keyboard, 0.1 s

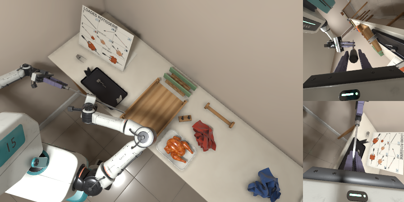R -289 1085 382, -24 74 62, 31 -55 78, 7. L -450 1094 454, 92 -4 -40, 24 84 48, 39. Base. Camera 1286, 8 94 32, 100 -9 0

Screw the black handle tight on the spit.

R> x7 L> r1 k5 j2 x39
